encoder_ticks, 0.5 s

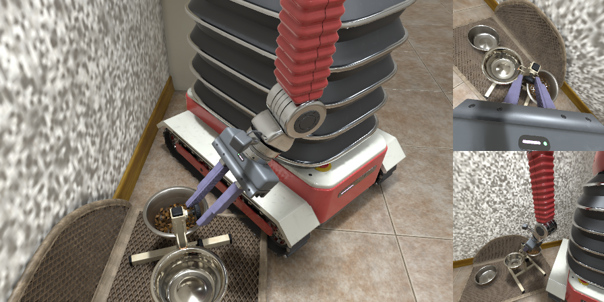R joints 46 102 85 62 -42 -15, 207 -431 284, -27 -57 -77, -96 11 25, 33. Camera 587 -665 819, -59 47 -65, 63 78 -1
2577,3204,3011,2755,1572,1879,33

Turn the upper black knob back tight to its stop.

2614,3219,3067,2515,1481,2266,30
